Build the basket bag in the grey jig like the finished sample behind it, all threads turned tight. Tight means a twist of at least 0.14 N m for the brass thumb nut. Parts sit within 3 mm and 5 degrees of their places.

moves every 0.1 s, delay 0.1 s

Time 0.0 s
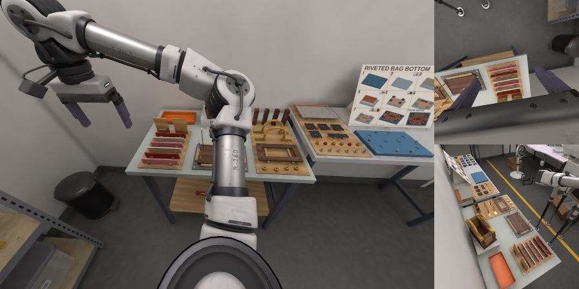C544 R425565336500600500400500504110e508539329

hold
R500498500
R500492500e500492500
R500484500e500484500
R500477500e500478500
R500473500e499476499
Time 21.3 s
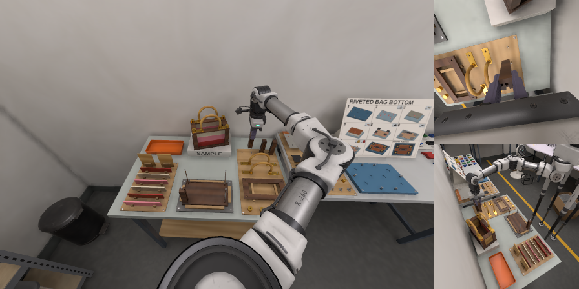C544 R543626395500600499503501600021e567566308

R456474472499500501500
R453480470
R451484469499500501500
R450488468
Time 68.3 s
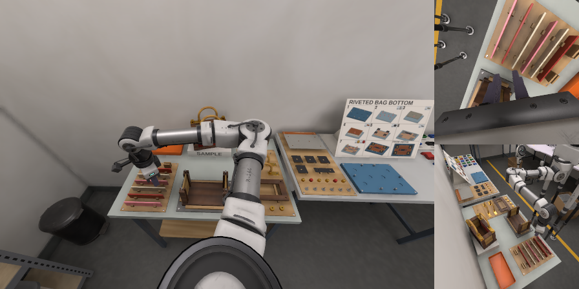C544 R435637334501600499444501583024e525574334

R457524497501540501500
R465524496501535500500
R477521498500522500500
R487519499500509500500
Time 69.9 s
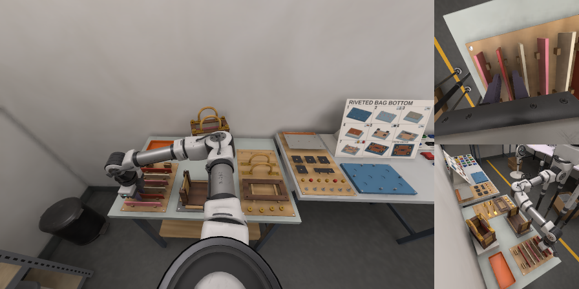C544 R415662332500600500503500600024e503587337

hold
hold
hold
hold
hold
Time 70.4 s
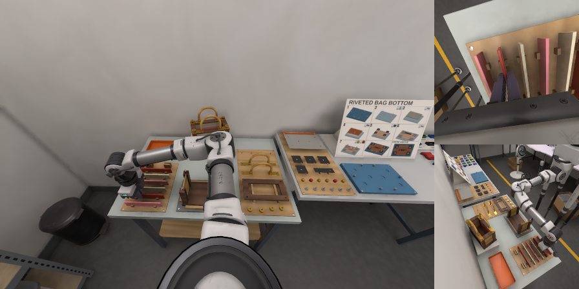C544 R415662332500600500503500600005e503587337

hold
hold
R500489501
R501477501
R510463503
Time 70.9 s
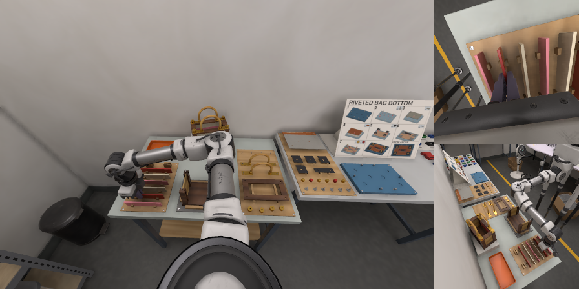C544 R415660332500600499503501600004e504585337

R520457504
R529455506
R534458506
R537460507
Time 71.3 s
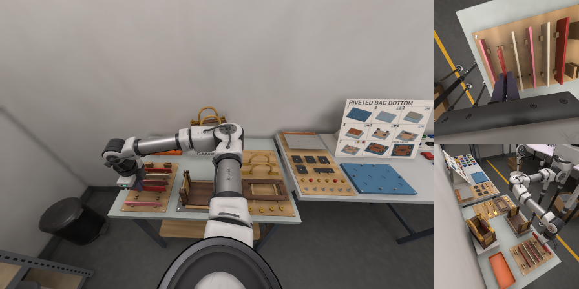C544 R421645334499600500503500600004e512578337

R539462508
R542465509e541484488
R544469509e541490486
R548477510e545491482
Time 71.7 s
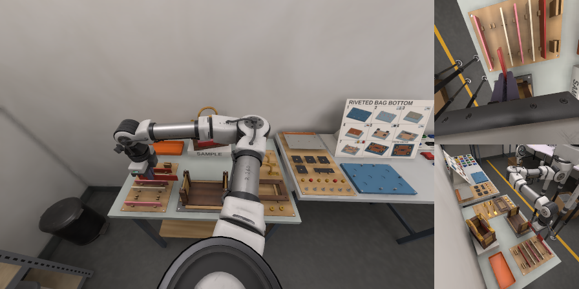C544 R437629337499600500503500600004e528570333

R551486510e546496479
R553493510
R554498511500501499500
R555500512
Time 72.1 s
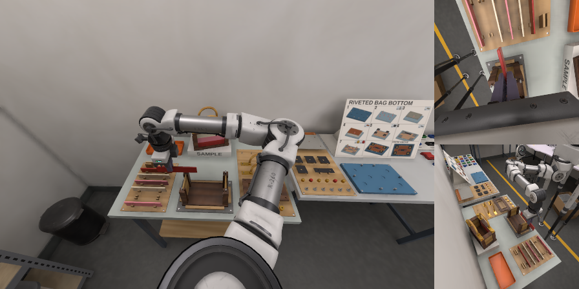C544 R458622341499600500503500600004e547568325

R553502511
R543508509
R531516507
R516521504
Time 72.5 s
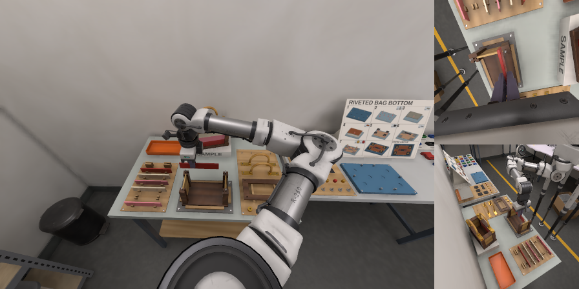C544 R480624346500600500504500600004e564571312

R505521501
R500513499
hold
R500500500
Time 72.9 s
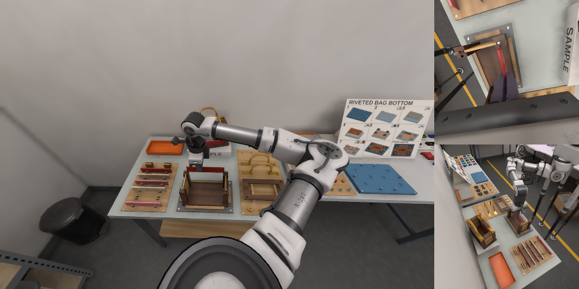C544 R483631346500600500504500600004e566573311

hold
hold
R499502501
R499504502
R499506502
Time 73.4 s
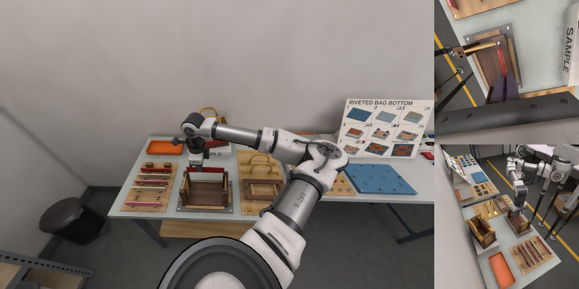C544 R483631347500600500504500600004e565573311

R499506501
R500505500
hold
hold
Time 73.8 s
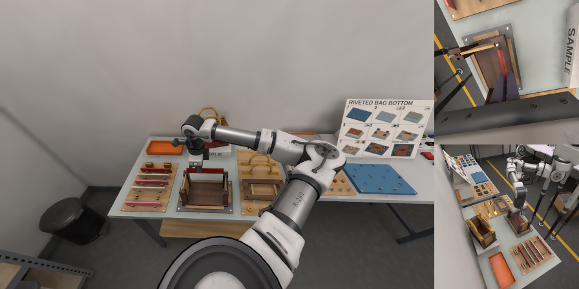C544 R482634347500600500504500600004e565575311

hold
R500510500
R500520500
R500528500
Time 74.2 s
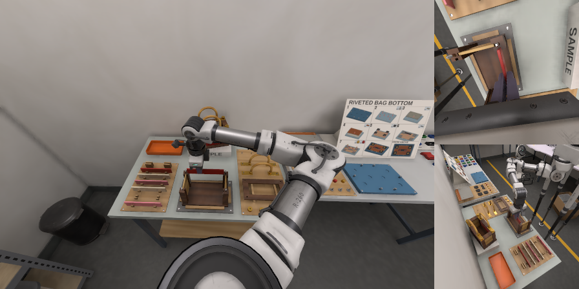C544 R483636347500600500504500600004e565575311

R500531500
R500534499500499500500e499520500
R500534499
R501530500
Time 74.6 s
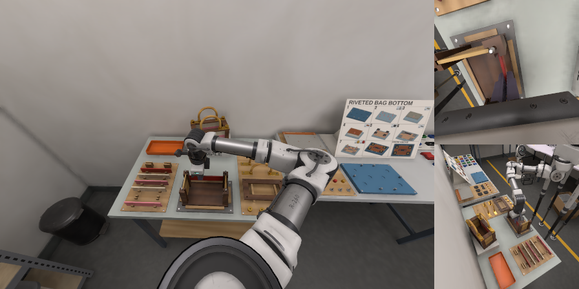C544 R482651347500600499503501600004e565584311

R501524500
R500516500
R500509500
hold
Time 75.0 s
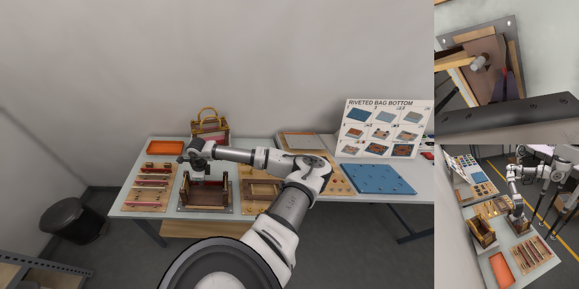C544 R483658347500600500503500600004e565587311

R500501500
hold
hold
R500500500500500500513
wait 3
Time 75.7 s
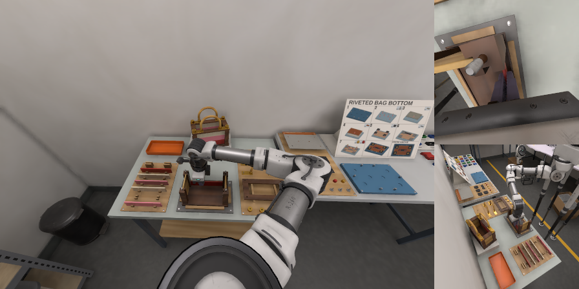C544 R483659347500600500503500600004e564587311

hold
hold
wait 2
R500488500
R499474500
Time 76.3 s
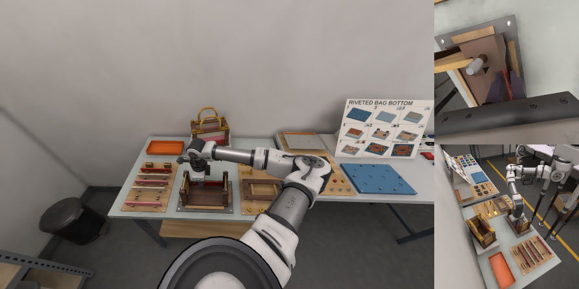C544 R483659347500600500503500600017e565587311

R495459502
R490451503
R486445504
R482447505e487477512
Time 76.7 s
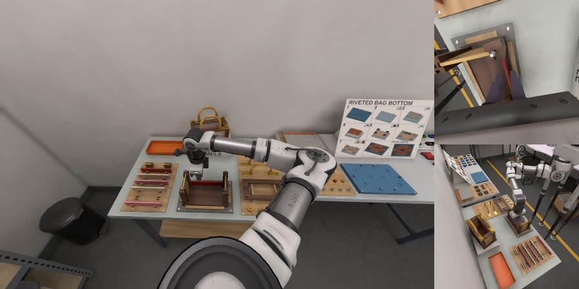C544 R481644347500600500503500600017e564580313

R472461509
R460478513
R451494516
R447504517
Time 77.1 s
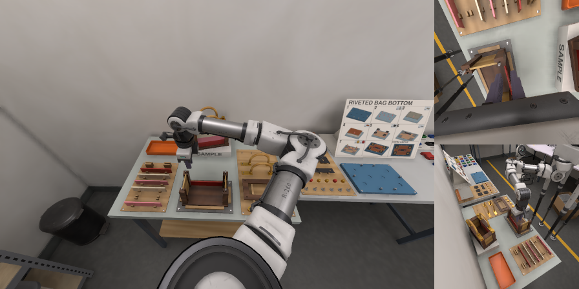C544 R470627351500600500503500600017e554572320

R447514517
R449520517
R450525517
R451527517
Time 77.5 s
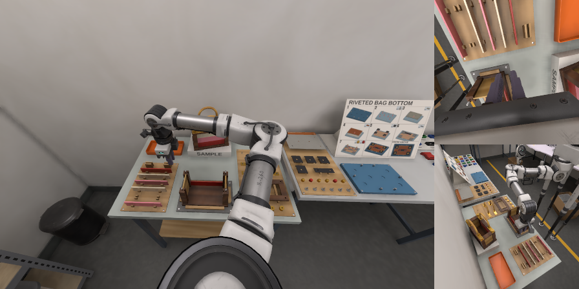C544 R446633358501600499503501600017e529574333

R451528517
R452528516
R454527515
R458526514501501501500
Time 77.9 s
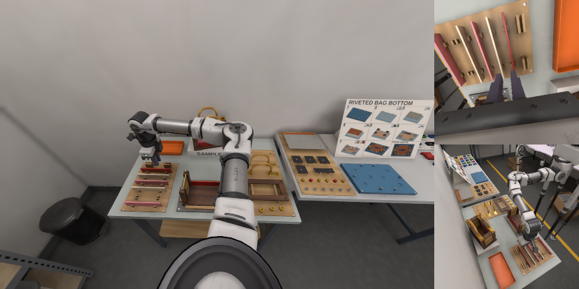C544 R426644365501600499503501600017e509580337

R471524510
R486521506
R496513503
hold
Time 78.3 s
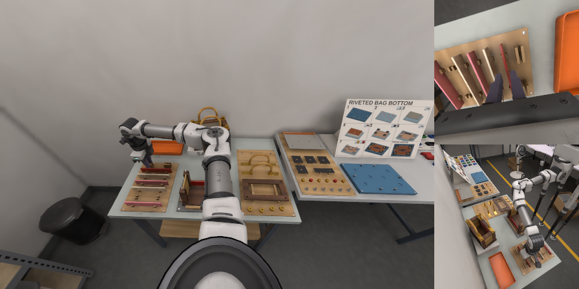C544 R416653368500600499504501600017e500584337

R500501500
hold
R500501500500500500503
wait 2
R500502500
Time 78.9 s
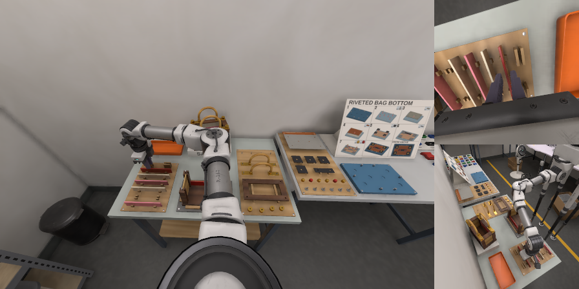C544 R416654368500600500504500600017e500584337

R500505500
R500506500
R500506499e501508499
R500506499e501508499
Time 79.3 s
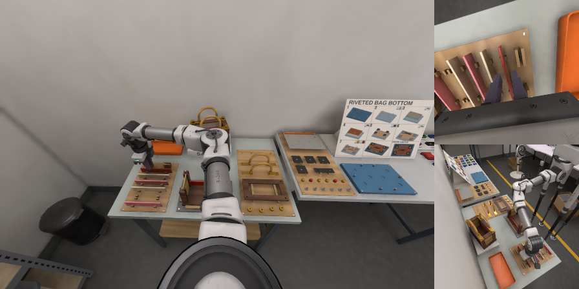C544 R416655368500600500504500600020e500586337

R500506500e499504500
R500506500
R500506500
R500506499
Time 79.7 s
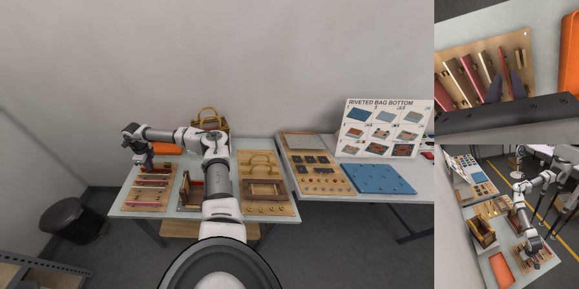C544 R416657368500600500504500600020e499587337

R500506500
R500506500
R500506500
R500506500
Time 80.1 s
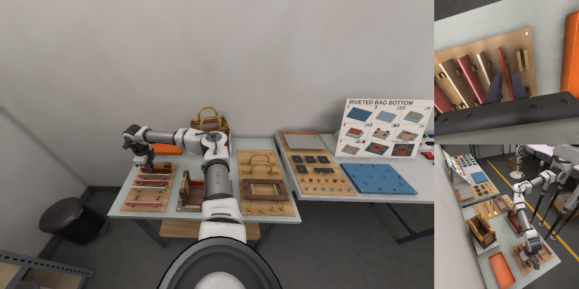C544 R416660368500600500504500600020e499588337

R500506500
R500505500
hold
hold
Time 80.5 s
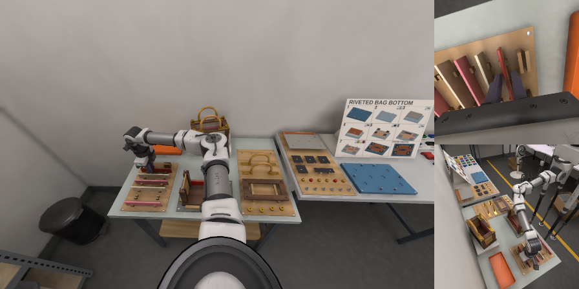C544 R416662368500600500504500600020e499589336

R500500500500500500480
hold
hold
hold
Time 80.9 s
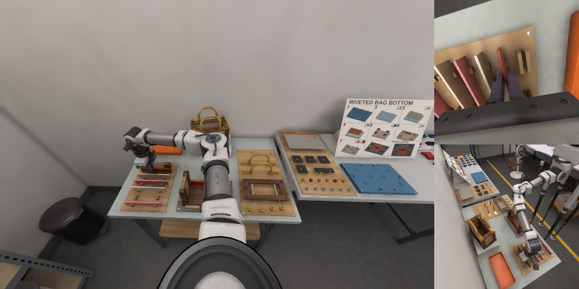C544 R416662368500600500504500600005e499589336

hold
hold
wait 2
R500488500
R501475499
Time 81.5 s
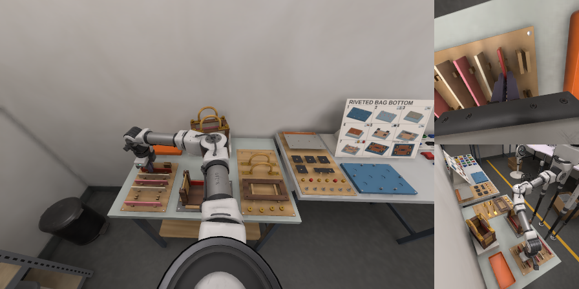C544 R416662368500600500504500600004e499589336

R507462496
R514456491
R522452487
R526453483
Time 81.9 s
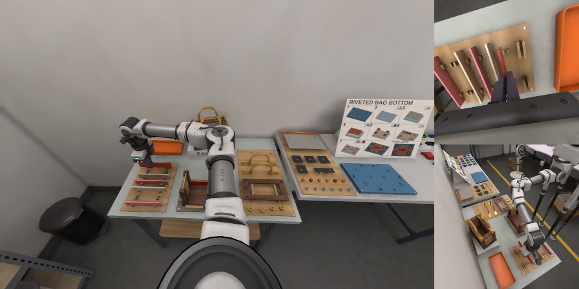C544 R420646366500600500504500600004e504582337

R528454482
R528456481
R532462479e534484493
R536472477
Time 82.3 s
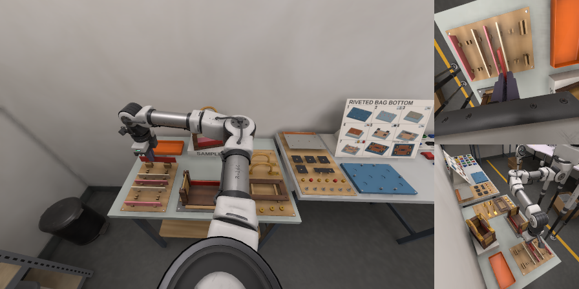C544 R431628358500600500504500600004e517572336

R541485474
R545495471499500499500
R548500469
R548501469
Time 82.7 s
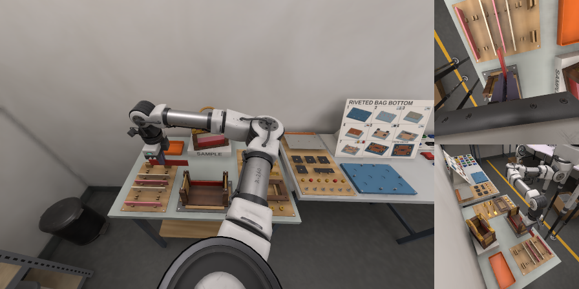C544 R450622346500600500504500600004e539569329

R548501470
R548501470
R548501469
R546502470e545507464
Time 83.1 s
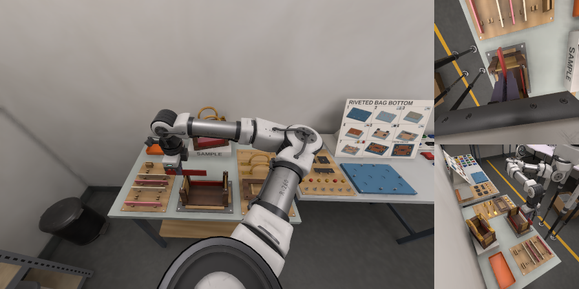C544 R470622334500600500504500600004e558569317

R538508476e534512469
R527516483e525514476
R515521491
R505521496
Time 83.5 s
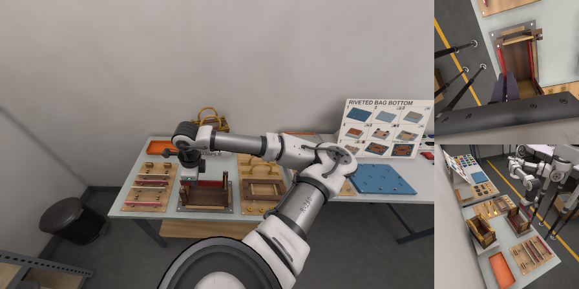C544 R481627326500600500504500600004e568573308

R501514499
hold
hold
hold
R499501500500499500500
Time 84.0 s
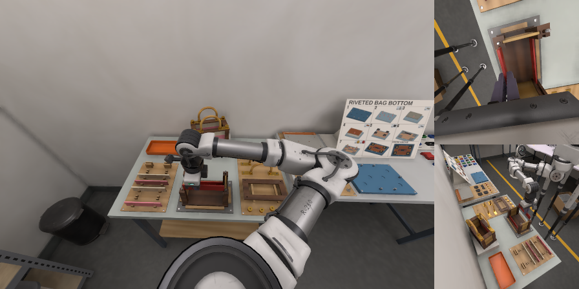C544 R482631326500600500504500600004e570576306

R500503501
R500505501
R500506501
R500505500
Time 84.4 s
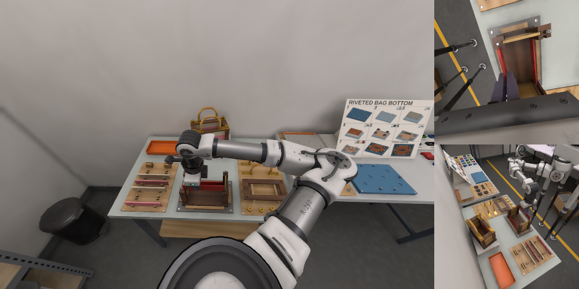C544 R482633326500600500503500600004e570577306

R500503500
hold
hold
R500511500
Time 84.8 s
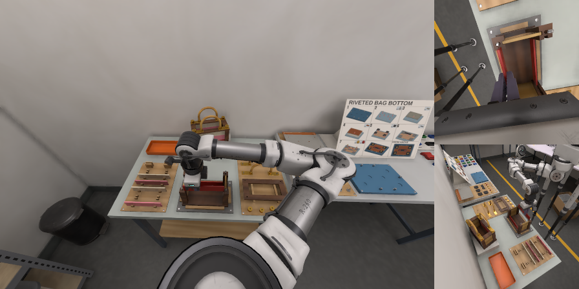C544 R482634326501600500503500600004e569577307

R500521500
R501530500
R501533500
R501535500
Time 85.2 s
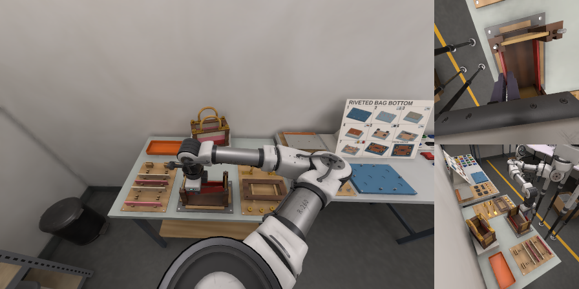C544 R482644326501600500503500600005e569581307

R500535500
R500531500
R500524500
R500519500
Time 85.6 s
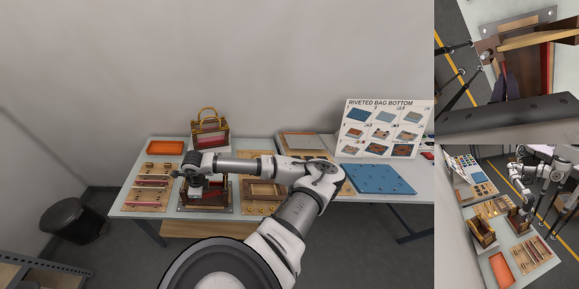C544 R482653326500600500503500600004e569586306

R500521500
hold
hold
hold
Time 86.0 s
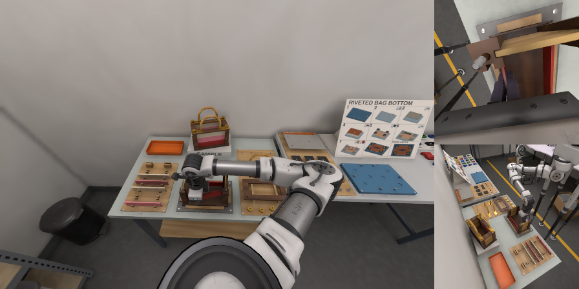C544 R482657326500600500503500600005e569588307

hold
R501499500e501504498
R501489500e501497499
R500478500e502490500
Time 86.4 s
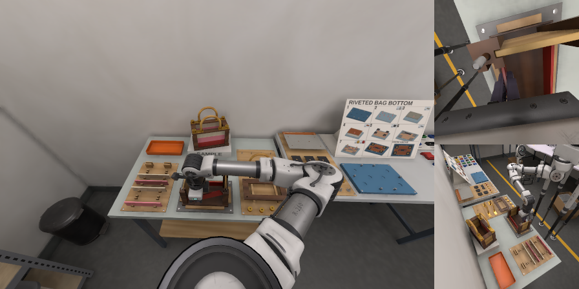C544 R482655326500600500503500600004e570588305

R500470500e501486501
R500470500e501485501
R500471500
R500472500
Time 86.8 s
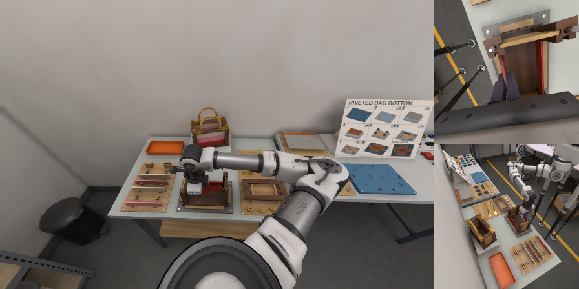C544 R482644326500600500503500600004e570582306

R500472500500500501500
R499478500500500506500
R498485500500500512500
R497491500500500516500
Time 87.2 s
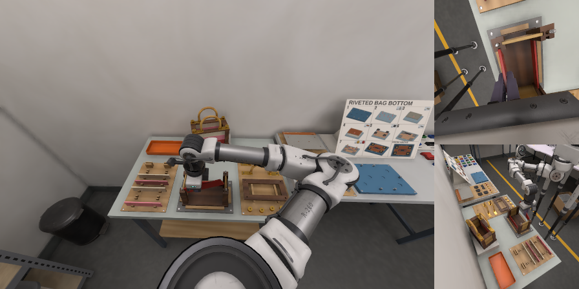C544 R482635326495600500503500600004e571579305

R496493500501500518500
R496495500501500519500
R496497500500500519500
R497499501500500517500
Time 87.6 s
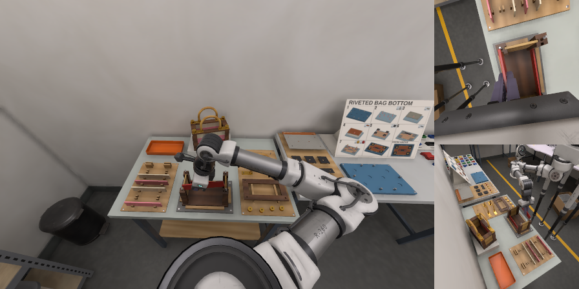C544 R480632326467594501503500600004e580592289

R497500501501501515500
R498504500501501510500
R499507500500500505500e501518488
hold
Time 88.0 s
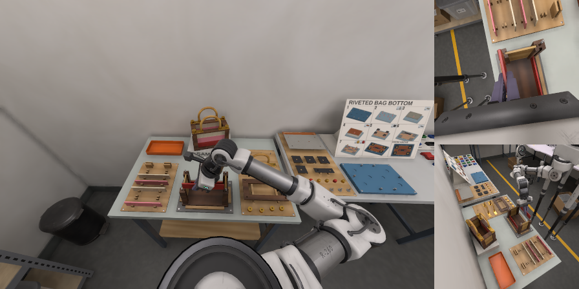C544 R479633326453588502504500600004e583600281

R500502500500500501500
hold
R500500500500500500500
R500501500
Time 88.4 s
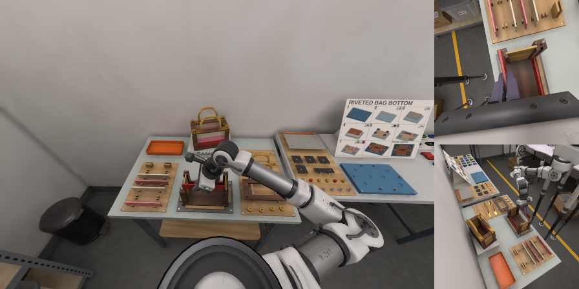C544 R479634326452588502503500600004e582602279

R501503500
R501504500
R501505500
R500505500
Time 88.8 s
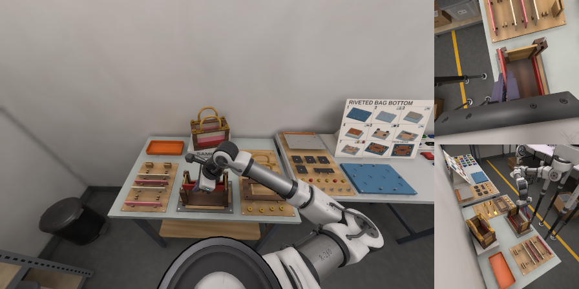C544 R479635326452588501503500600004e582603279

R500506500
R500505500
hold
R500501500
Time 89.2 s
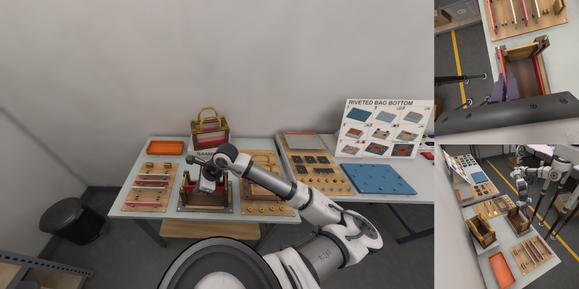C544 R479637326452588501503500600004e582604278

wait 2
R500506499
R501513499
R501519499
R501521500
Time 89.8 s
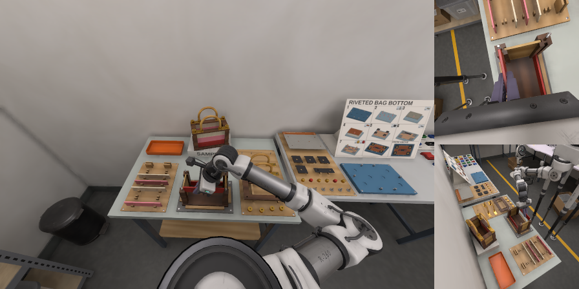C544 R480640326452588501503500600004e582605277

R500525500
R500528500500500499500
R500529500
R501527500
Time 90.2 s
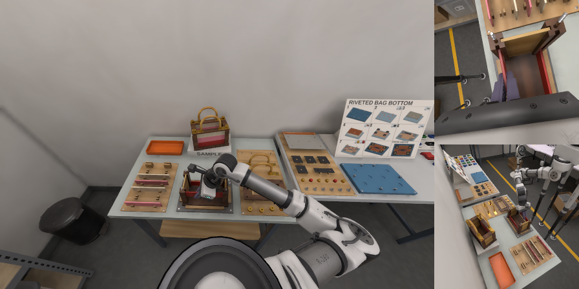C544 R480651326453588501503500600004e582610275

R500520500
R500513500
R500508500
R500506500e500506496
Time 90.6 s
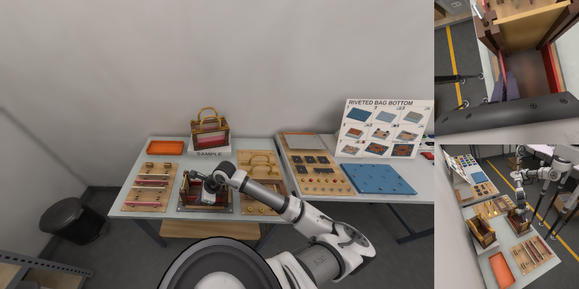C544 R480658326453588501503500600004e581612273

hold
hold
R500500500
hold
R500500500500500500510
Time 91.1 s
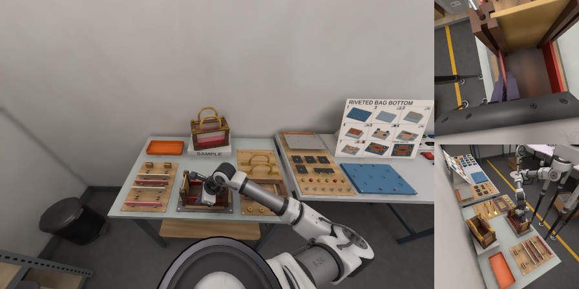C544 R480660326453588501503500600004e581613273

hold
hold
hold
hold
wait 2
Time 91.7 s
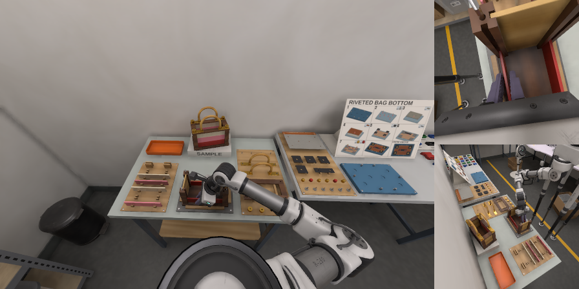C544 R480660326453588501503500600014e581613273

hold
R500488500
R499474500500500500510
R494459500500500499500
R490450499500500498500
